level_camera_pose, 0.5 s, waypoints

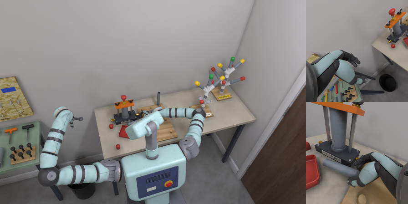R -46 1384 1145, -49 85 -18, -35 0 93, 40, tips 12 13 105, 20 65 105, 6 66 105. L -434 1055 835, 0 100 0, 31 0 -95, 40, tips 12 -13 105, 20 -66 106, 5 -65 105. Base. Camera 1417, 2 72 69, 100 -3 0
R489846536451585482465500593040t500500500i500500500m500500500 L392764459500600500531500405040t500500500i500500500m500500500 B500500500

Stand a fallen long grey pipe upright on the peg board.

R488848536451585482465500594030t500507500i500495500m500495500 L392764459500600500531500405041i500499500
